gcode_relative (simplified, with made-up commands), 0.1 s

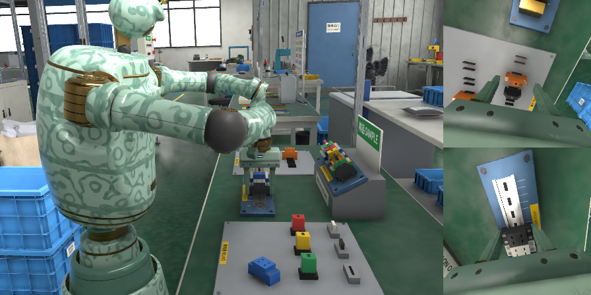R 473 -26 23, 0 0 -100, -100 1 0, 57. L 470 248 68, 0 1 -100, -100 1 0, 70. Base. Camera 445 -1066 427, -7 96 -26, 100 7 -3

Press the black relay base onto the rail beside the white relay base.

T1 G91 G1 X0.1 Y0.1 Z2.5 A0.0 B0.0 C0.0 S47.1
